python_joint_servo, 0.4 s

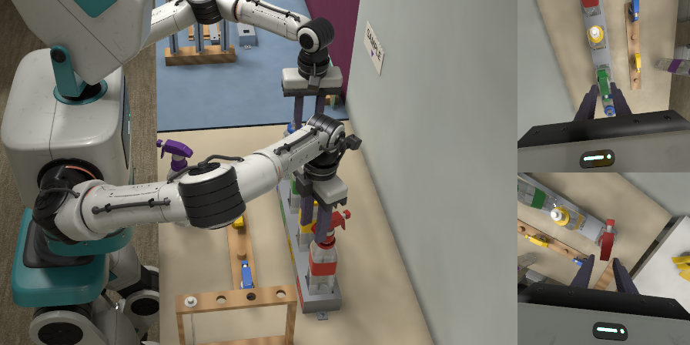R joints 122 27 -124 85 120 -76 25, 515 -170 268, 0 0 -100, 36 -93 0, 44. L joints 109 17 -100 67 108 -93 -44, 551 103 307, 0 0 -100, -100 4 0, 32. Torso joints 346. Base. Camera 268 -1012 1241, 11 72 -68, 99 -13 2
right.servo_j([2.124, 0.475, -2.168, 1.490, 2.093, -1.327, 0.428])
right.gripper.move(0.044)
left.servo_j([1.895, 0.299, -1.746, 1.161, 1.886, -1.624, -0.764])
left.gripper.move(0.032)
torso.move(0.346)
base.move(0.000, 0.000, 0.000)

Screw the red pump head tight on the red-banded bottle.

right.servo_j([2.097, 0.557, -2.138, 1.485, 2.043, -1.365, 0.379])
right.gripper.move(0.006)
left.servo_j([1.894, 0.302, -1.747, 1.165, 1.885, -1.621, -0.763])
torso.move(0.348)
